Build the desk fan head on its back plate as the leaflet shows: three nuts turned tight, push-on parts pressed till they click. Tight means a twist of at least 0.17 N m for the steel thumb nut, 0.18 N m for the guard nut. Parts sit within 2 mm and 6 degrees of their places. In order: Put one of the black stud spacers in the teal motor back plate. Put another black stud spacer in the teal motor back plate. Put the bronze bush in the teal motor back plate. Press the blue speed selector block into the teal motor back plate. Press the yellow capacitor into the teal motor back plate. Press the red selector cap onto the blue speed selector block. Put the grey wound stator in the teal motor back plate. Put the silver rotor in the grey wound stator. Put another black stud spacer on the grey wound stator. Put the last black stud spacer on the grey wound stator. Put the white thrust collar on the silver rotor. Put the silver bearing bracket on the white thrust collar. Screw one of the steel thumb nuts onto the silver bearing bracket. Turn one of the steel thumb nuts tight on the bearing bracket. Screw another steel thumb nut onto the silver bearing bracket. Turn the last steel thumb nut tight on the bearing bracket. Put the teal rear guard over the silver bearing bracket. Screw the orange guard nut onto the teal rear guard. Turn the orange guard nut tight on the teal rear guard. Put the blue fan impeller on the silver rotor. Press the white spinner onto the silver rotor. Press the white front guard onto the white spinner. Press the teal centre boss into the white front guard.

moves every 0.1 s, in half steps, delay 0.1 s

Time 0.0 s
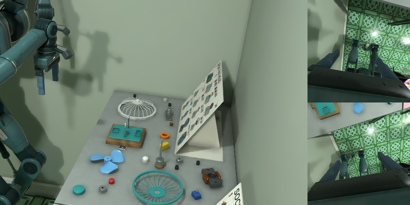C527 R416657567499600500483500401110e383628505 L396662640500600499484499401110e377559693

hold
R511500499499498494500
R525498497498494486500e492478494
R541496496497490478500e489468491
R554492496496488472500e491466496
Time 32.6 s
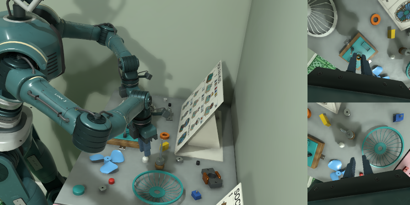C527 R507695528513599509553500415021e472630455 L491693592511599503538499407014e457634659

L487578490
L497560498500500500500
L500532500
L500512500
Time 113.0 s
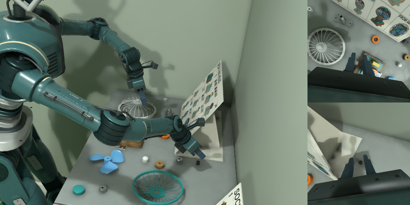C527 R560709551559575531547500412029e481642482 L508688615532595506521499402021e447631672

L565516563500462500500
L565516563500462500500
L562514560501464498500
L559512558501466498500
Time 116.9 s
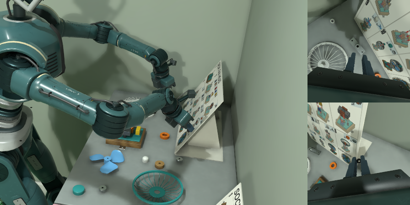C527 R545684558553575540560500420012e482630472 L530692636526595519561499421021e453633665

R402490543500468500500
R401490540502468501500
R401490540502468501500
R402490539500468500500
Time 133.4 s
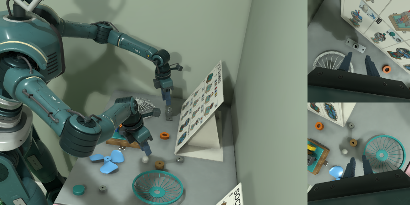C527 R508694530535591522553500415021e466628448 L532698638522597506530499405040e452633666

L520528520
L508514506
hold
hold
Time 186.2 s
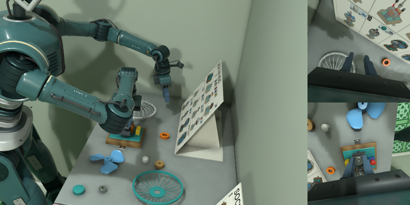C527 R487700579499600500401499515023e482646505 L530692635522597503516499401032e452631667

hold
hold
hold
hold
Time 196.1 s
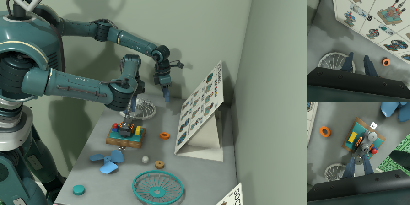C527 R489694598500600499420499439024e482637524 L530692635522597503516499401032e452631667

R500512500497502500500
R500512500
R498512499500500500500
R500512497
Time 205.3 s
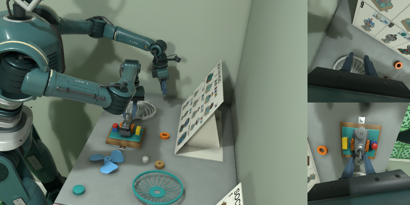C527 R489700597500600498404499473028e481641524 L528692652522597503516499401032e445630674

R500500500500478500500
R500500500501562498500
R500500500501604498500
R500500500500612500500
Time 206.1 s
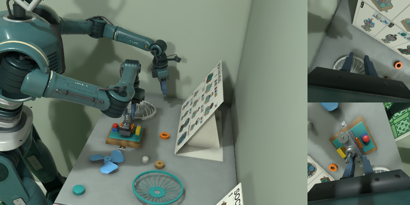C527 R489700598500600499421500561023e479645524 L528692652522597503516499401032e445630674

R500500500500522500505
R500500500500440500500
R500500500500396500500
R500500500499386502500
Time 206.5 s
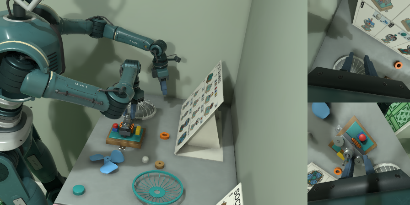C527 R489700598500600499410500543028e480643524 L528692652522597503516499401032e445630674

R500500500499386502500
R500500500500388500500e506488499
R501500498500388500500
R500500500499402502492
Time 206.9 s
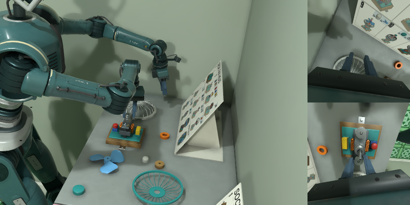C527 R489700598500600499404500473028e481641524 L528693652522597503516499401032e445630674

R500500500499478502500
R500500500500560500500
R500500500501604498500
R500500500501612498500
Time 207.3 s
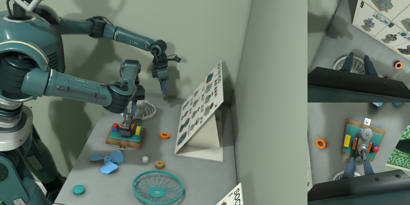C527 R489700597500600498404499474023e481640524 L528692652522597503516499401032e445630674

R500500500501614498500e491524498
R500500500501614498500
R500500500501612498500
R500500500500598500505
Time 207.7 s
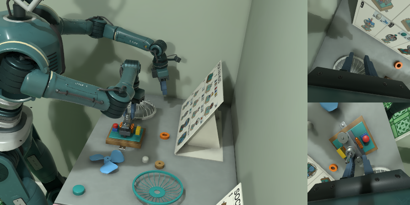C527 R489700597500600499415500553023e480644524 L528692652522597503516499401032e445630674

R500500500500522500500
R500500500500438500500
R500500500500396500500
R500500500500388500500
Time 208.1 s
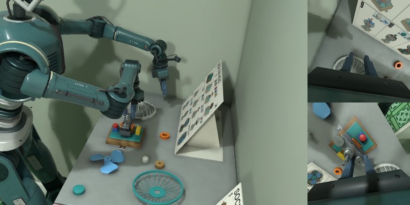C527 R489700597500600499415500552028e479644524 L528692652522597503516499401032e445630674

R500500500500386500500
R500500500499388502500e504488501
R500498500499388502500
R500500500500394503500
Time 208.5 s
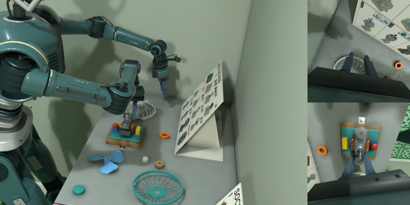C527 R489700597500600498404499473028e481641524 L528693652522597503516499401032e445630674

R500500500500432500500
R500500500500474500500
hold
hold
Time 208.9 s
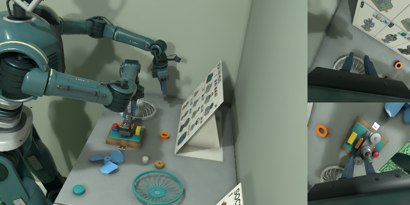C527 R489700597500600499422499437028e482638524 L528692652522597503516499401032e445630674

R500500500500546500492
R500500500500592500500
R500500500500614500500
R500500500501612498500
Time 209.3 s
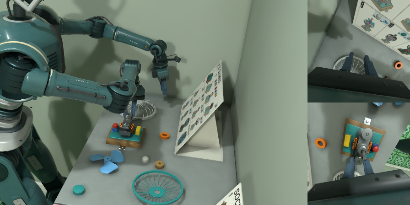C527 R489700598499600499403499474024e481640524 L528692652522597503516499401032e445630674

R500500500501614498500e492522501
R500500500498614499500
R500500500498614499500
R500500500501598498505
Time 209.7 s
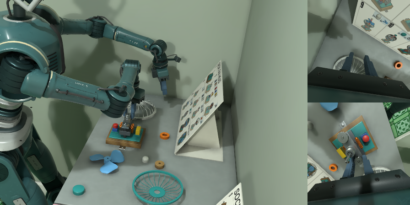C527 R489700598499600498415500553023e480644524 L528692652522597503516499401032e445630674

R500500500501522498500
R500500497500440500500
R500500500499396502500
R500500500499388502500e504488501
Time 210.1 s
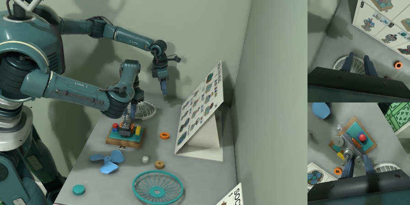C527 R489700597500600499415500552028e480644524 L528692652522597503516499401032e445630674

R500500500500386500500
R500500500500386500500
R500500500499388502500
R500498500499404502492
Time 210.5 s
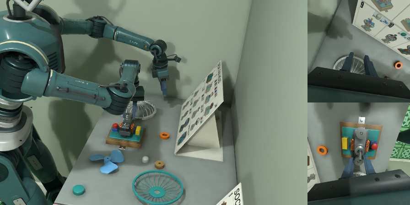C527 R489700597500600499404500473028e481641524 L528692652522597503516499401032e445630674

R500500500500478500500
R500500500500560500500
R500500500500604500500
R500500500501614498500
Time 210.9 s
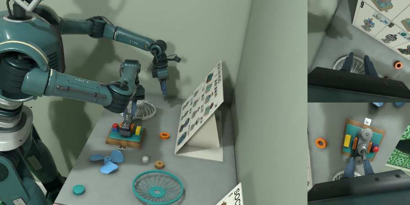C527 R489700598500600498401499484023e481640525 L528692652522597503516499401032e445630674

R500500500501614498500e491524498
R500500500501612498500
R500500500500612500500
R500500500500598500505
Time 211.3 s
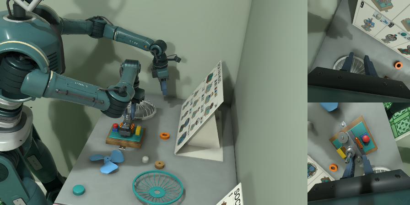C527 R489700598499600499421500561023e479644525 L528692652522597503516499401032e445630674

R500500500500524500500
R500500500500440500500
R500500500500396500500
R500500500500388500500
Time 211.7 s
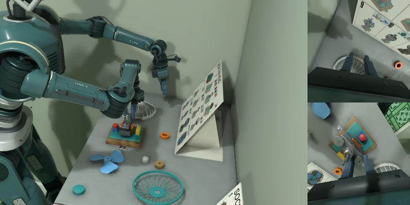C527 R489700598500600499410500543028e480643524 L528692652522597503516499401032e445630674

R500500500500388500500
R500500500499386502500
R500500500499388502500e503490500
R500500500500402503492
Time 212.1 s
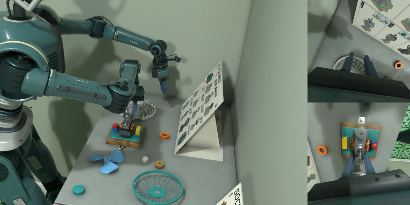C527 R489700598500600498404500473028e481640524 L528692652522597503516499401032e445630674

R500500500502476501500
R501500498500560500500
R500500500500604500500
R500500500498614499500
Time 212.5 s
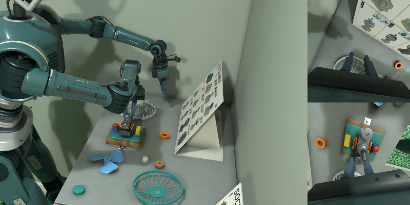C527 R489700598499600499401499484023e481640524 L528692652522597503516499401032e445630674

R500500500501614498500
R500500500501614498500
R500500500501614498500e490524500
R500500500498598499515
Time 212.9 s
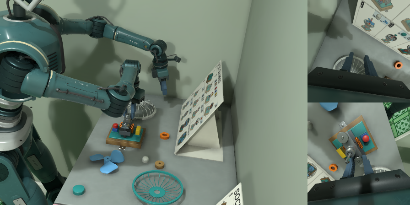C527 R489700598500600499415500553023e480643524 L528692652522597503516499401032e445630674

R500500500500522500505
R500500500500440500500
R501500498500396500500
R500500500499388502500
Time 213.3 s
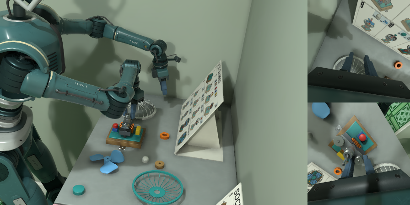C527 R489700598500600499410500543028e480643524 L528692652522597503516499401032e445630674

R500498500499386502500
R500498500500386500500
R500500500500386500500
R500502500500396503500e503492500
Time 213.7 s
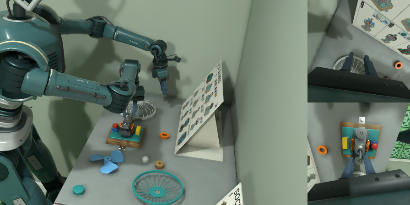C527 R489700597500600499404500473028e481640524 L528692652522597503516499401032e445630674

R500500500499432502500
hold
R500500500500496500500
R500500500
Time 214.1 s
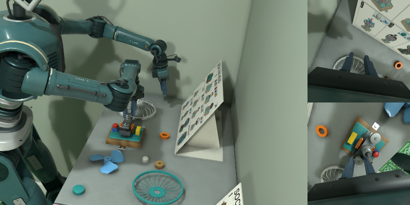C527 R489700597500600498422499437028e482638525 L528692652522597503516499401032e445630674

hold
R500500500500508500492
R500500500500546500500
R500500500501588498500
R500500500501610498500
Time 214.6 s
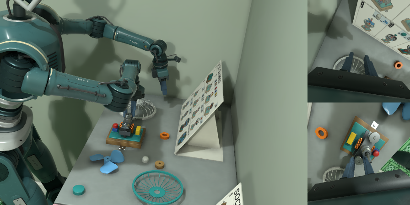C527 R489700597500600498410499456024e481639524 L528692652522597503516499401032e445630674

R500500500500612500500
R500500500500612500500
R500500500501614498500e492524501
R500500500501614498500
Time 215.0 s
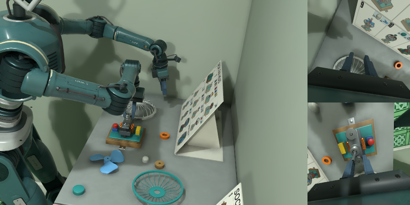C527 R489700597499600499403500525024e480642524 L528692652522597503516499401032e445630674

R500500500501600498514
R500500500498522499505
R500500500500438500500
R500500500499394502500
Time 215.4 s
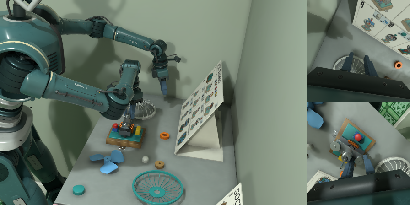C527 R489700597500600499426501568029e480644524 L528692652522597503516499401032e445630674

R500500500499388502500
R500498500500388500500
R500500500502388501500
R500500500499388502500e503490502
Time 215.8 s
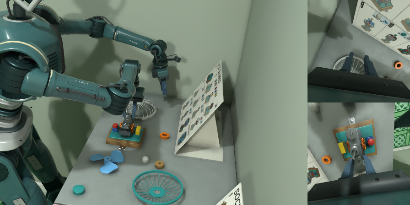C527 R489700598500600499400500503029e481640524 L528692652522597503516499401032e445630674

R500500500499402502491
R500500500500478500500
R501500498500560500500
R500500500500606500500
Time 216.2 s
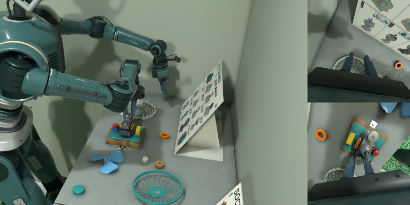C527 R489700598500600499410499456024e481639524 L528692652522597503516499401032e445630674

R500500500501614498500
R500500500501614498500
R500500500500612500500
R500500500500612500500e490522503
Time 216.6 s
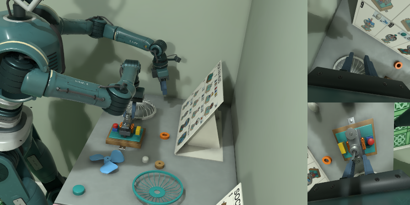C527 R489700598500600499406500535024e480643524 L528692652522597503516499401032e445630674

R500500500500598500515
R500500500500522500505
R498500499500438500500
R500500500500396500500
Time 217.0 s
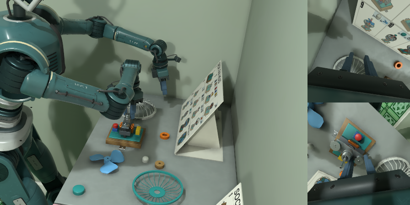C527 R489700598499600499426500568029e480644524 L528692652522597503516499401032e445630674

R500500500500388500500
R500500500500388500500
R500500500499388502500
R500500500499388502500e504486501
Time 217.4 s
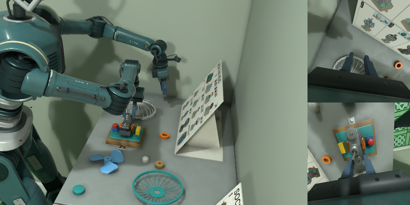C527 R489700597500600499400500503029e481640524 L528692652522597503516499401032e445630674

R500500500499402502491
R500500500500476500500
R500500500501560498500
R500500500501604498500
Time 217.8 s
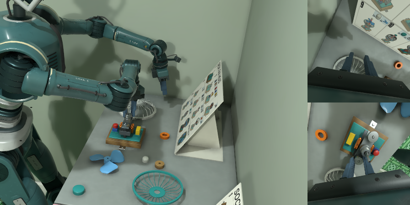C527 R489700598500600498414499449024e482638525 L528692652522597503516499401032e445630674

R500500500500614500500e491522498
R500500500500614500500
R500500500501612498500
R500500500501612498500
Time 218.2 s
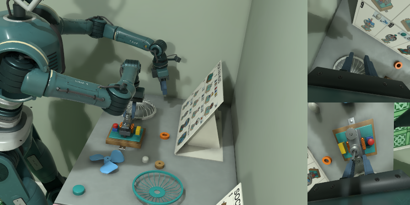C527 R489700598499600498403500525024e480642524 L528692652522597503516499401032e445630674

R500500500501600498514
R500500500500524500505
R500500500500440500500
R500500500500396500500
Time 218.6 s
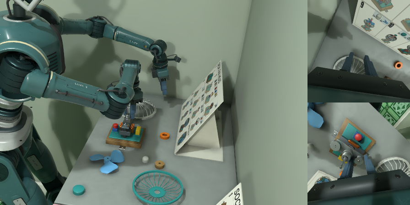C527 R489700598500600499432500573029e479644524 L528692652522597503516499401032e445630674

R500500500499386502500e506486499
R500500500499386502500
R500500500499386502500
R500498500500386500500
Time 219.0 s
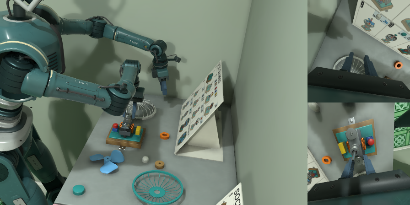C527 R489700598499600498400500504029e481641524 L528693652522597503516499401032e445630674

R500500500502394501500
R500500500500434500500
hold
R499500502500496500500
